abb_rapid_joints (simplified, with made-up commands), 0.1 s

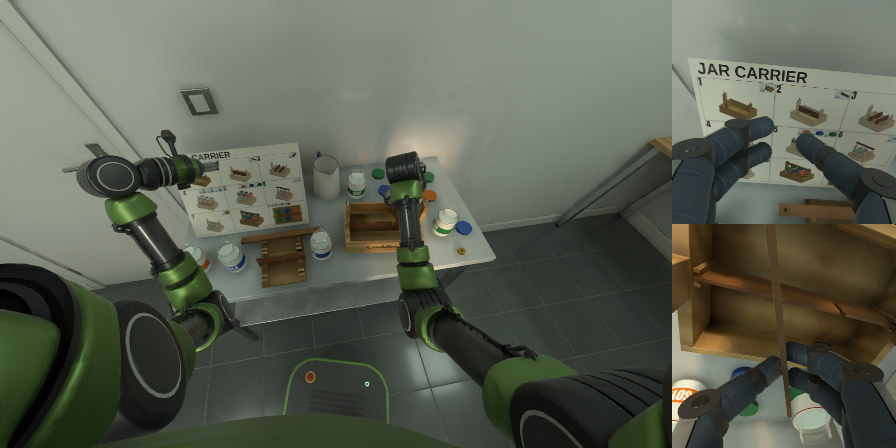R joints -12 26 97 -31 -96 -111, 656 -133 143, 19 18 -96, -48 87 7, 0, tips 0 -8 145, 12 8 146, -12 8 146. L joints 37 20 130 58 -106 89, 563 418 330, 74 20 -64, 26 -97 0, 18, tips 0 18 145, 12 -17 147, -12 -17 147. Torso joints 634. Base. Head 6 55. Camera 106 8 788, 56 6 -82, 10 -99 0
T_ROB_R: MoveAbsJ [-12.3,25.7,96.5,-30.8,-96.4,-111.2], v10, fine, tool0;
T_ROB_R: g_MoveTo 0.0;
T_ROB_R: Set_thumb [0.0,-8.4,144.6];
T_ROB_R: Set_index [11.5,7.8,146.5];
T_ROB_R: Set_middle [-11.5,8.0,145.7];
T_ROB_L: MoveAbsJ [36.8,20.2,129.9,58.1,-105.8,89.4], v10, fine, tool0;
T_ROB_L: g_MoveTo 17.8;
T_ROB_L: Set_thumb [0.0,18.3,145.4];
T_ROB_L: Set_index [11.5,-16.7,146.8];
T_ROB_L: Set_middle [-11.5,-16.7,146.6];
Set_torso [633.9];
Set_base [0.0,0.0,0.0];
Set_head [5.8,55.4];

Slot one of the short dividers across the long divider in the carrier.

T_ROB_R: MoveAbsJ [-12.4,25.3,96.1,-31.1,-95.7,-110.8], v50, fine, tool0;
T_ROB_R: Set_thumb [0.0,1.4,140.0];
T_ROB_R: Set_index [11.5,-1.0,142.7];
T_ROB_R: Set_middle [-11.5,1.9,143.1];
T_ROB_L: Set_thumb [0.0,18.3,145.3];
T_ROB_L: Set_middle [-11.5,-16.6,146.6];
Set_base [-0.2,-0.2,0.0];
